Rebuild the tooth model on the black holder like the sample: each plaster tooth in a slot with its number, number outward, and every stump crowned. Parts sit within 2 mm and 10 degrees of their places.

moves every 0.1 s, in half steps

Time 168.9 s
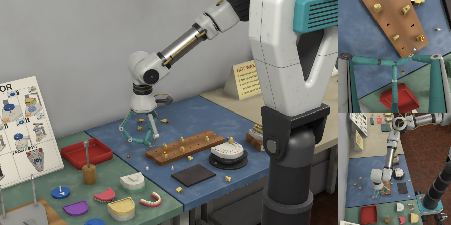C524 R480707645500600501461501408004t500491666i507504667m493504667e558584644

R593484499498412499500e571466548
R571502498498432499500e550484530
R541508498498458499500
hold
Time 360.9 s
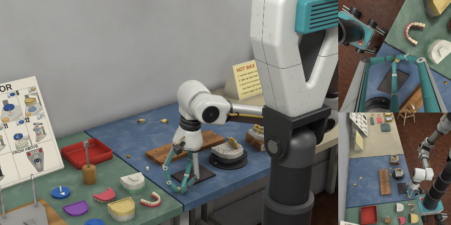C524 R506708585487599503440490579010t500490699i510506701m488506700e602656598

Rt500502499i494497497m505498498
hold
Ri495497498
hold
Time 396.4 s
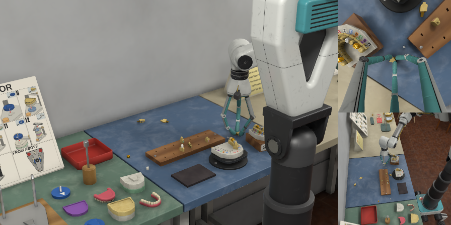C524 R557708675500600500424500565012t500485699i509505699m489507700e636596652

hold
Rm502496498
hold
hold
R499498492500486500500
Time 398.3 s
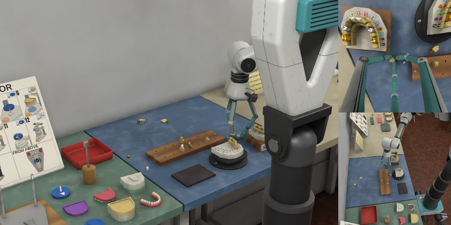C524 R556708669500600500400500502013t500485699i508505698m488507699e636594652

Ri501501500m499500500
Rt500498500i502501500m498501500
Rt500498500i503502500m498501500
Rt500497500i503502500m497502500
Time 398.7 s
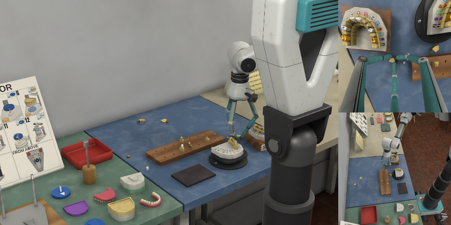C524 R556708669500600500400500502018t500482699i511506698m486508699e636594652

Ri505503501m497502500
hold
hold
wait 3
R500482497499508502500
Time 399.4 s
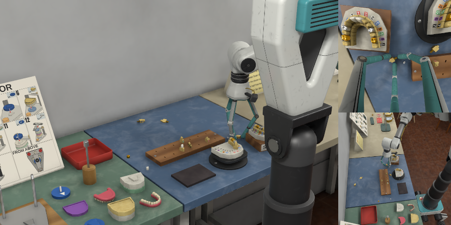C524 R556708669500600500400500502024t500481699i515509699m483510699e636594652

R501466498492522504500
R502456501484546508500i501500500
R503456502474568508500i502501500
R502464504467584508500
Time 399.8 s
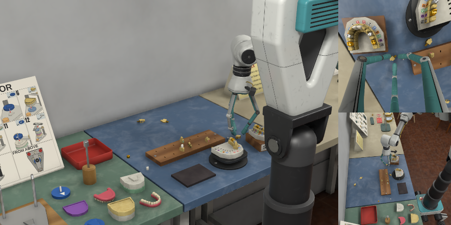C524 R556703669496600493403497523025t500481699i516509699m483510699e640592652

R504472505461590506500i501501501
R504480505457594501500t500499500e511492498
R505484504452594497500
R502486504452592491500
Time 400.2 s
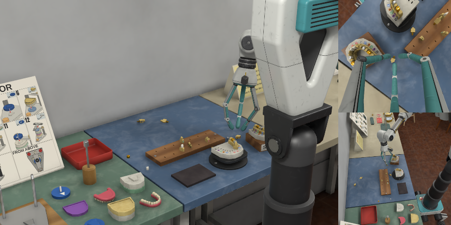C524 R556699668485596475427507568027t500480699i517510700m483510699e642590651

R502490504450590487500
R502492504448588483500
R502494504443586480500
R502496504441582476500
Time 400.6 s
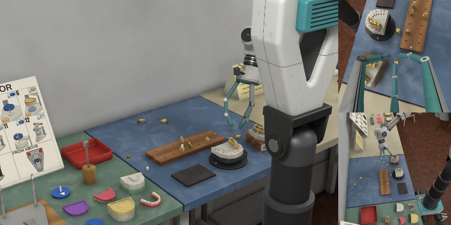C524 R556698669475587457471535589027t500480699i517510700m483510699e641592651

R503500502439580472500e460522507
R503506502440574467500
R502516501442568467500
R502528501452552471500
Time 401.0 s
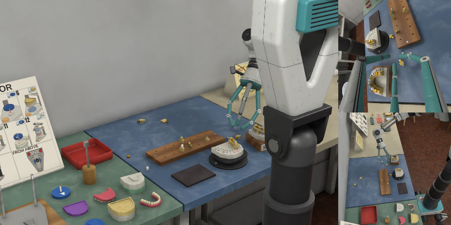C524 R556698668467575443512563577027t500480699i517510700m483510699e634596652

R501534498466538479500
R501528496480520487500
hold
hold
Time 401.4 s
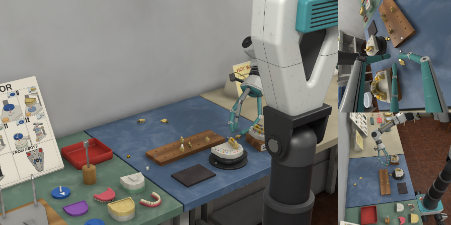C524 R556702668462567436534574558027t500480699i517510700m483510699e628601652

hold
hold
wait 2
R505508504500502500500
R508518509
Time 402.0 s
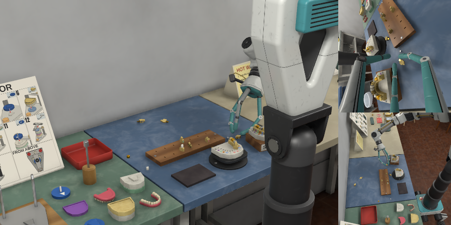C524 R556703668462567436534574558027t500480699i517510700m483510699e627601652

R509526512
R507524510502502501500
R504518505
R504512501
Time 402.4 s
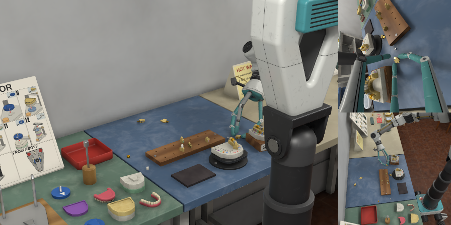C524 R557707671461567437535574557026t500480699i517508699m483509699e624604651

hold
Rm499503501
Ri501505500m499505501
Rm499506501
Rt500505500i495502501m504502501
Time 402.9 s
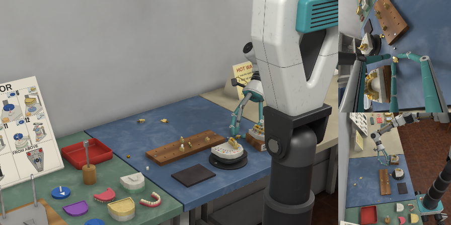C524 R558708671461567437534574557025t500480699i517506698m483506699e623605651

R501502496i496501501m504501501
Rt500505500i496501501m504501501
Rt500505500i495500500m505501500
Rt500505500m505501500
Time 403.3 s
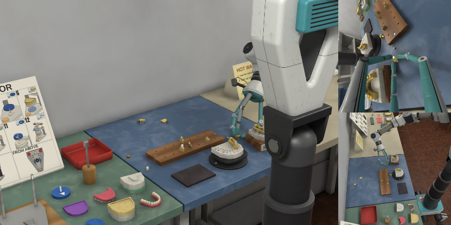C524 R558708671461567437535574557014t500487699i513504699m487504699e623605651

Rt500505500i499503500m501503500
Rt500505500i500503500
Rt500505500
Rt500505500
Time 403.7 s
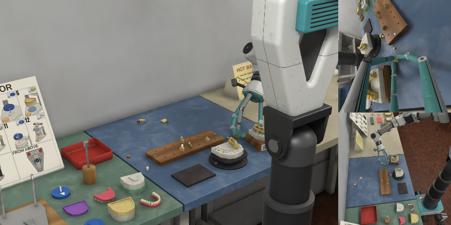C524 R558708671461567437535574557009t500494699i513504699m487504699e623605651

Rt500501499i497502500m503502500
Rt500504498i492499498m508499498
Rt500506496i488496496m512496496
hold
Rt500504499
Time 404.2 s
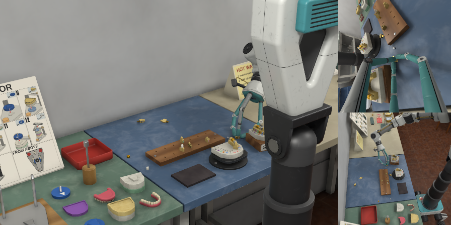C524 R558708671461567437535574557004t500499697i511503698m488503698e623605651

Rt500502500
Ri489498497
Rt500503499i491501498m512497496
Ri491502498
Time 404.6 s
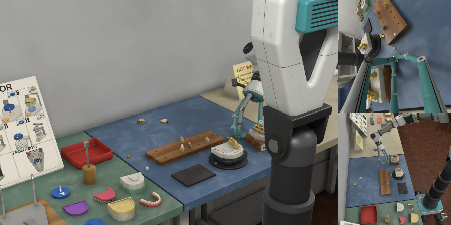C524 R558708671461567437535574557003t500498697i510501698m489503698e623605651

hold
R499496494
R499492494
R501486496
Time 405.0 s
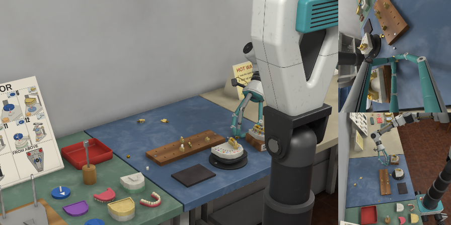C524 R558708671461567437535574557002t500499697i510502698m489503698e624605651

R501482496i490501497m511496496
R500482497t500501500i489499497
R500482497t500502499i491496496m509498497
hold
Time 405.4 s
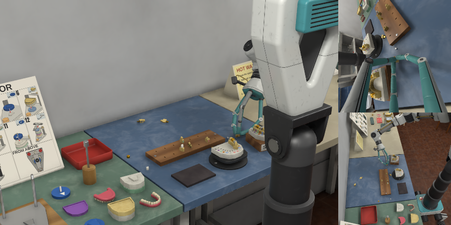C524 R558706671461567437535574557001t500500697i510505699m490501698e625603651

hold
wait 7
R499496494
hold
hold
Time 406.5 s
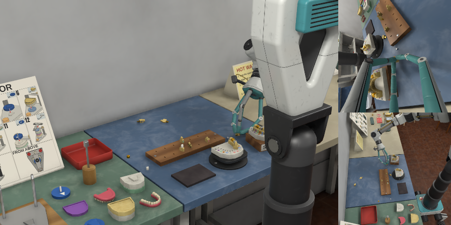C524 R558705671461567437535574557001t500500696i510505698m490502698e626603651

hold
R495482494504494505500
R486468489509484514500e506484505
R469460484520466530500
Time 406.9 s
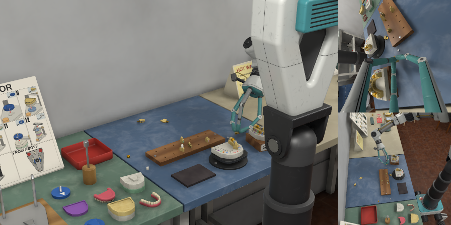C524 R556703670461567437528574561001t500500696i510505698m490502698e627602652

R456460479531452546500
R442466474538440556500
R436474469542434561500
R430480467541430563500
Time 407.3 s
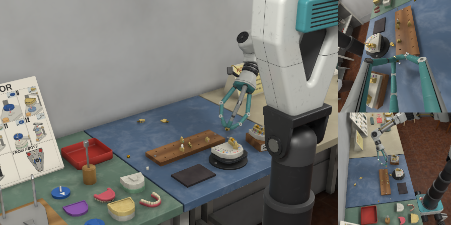C524 R547698667461569439483560578001t500500696i510505698m490502698e629600652

R428484466542430564500e480512500
R425486467542428564500
R425488467543428562500
R423488465543428562500
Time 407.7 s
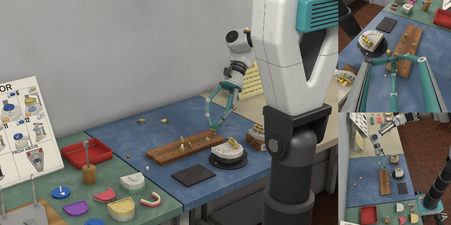C524 R535696662462570440436526572001t500500696i510505698m490502698e626602652

R423490465543428562500
R425490464542428561500
R425492467542428561500e462516497
R425492467543426559500
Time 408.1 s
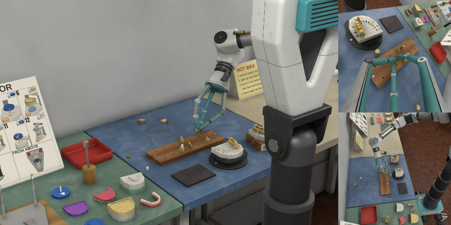C524 R524695658462571441411490545001t500500696i510505698m490502698e621606651

R425492467543426559500
R425494467543426559500
R425496467543426559500
R427498468543426559500
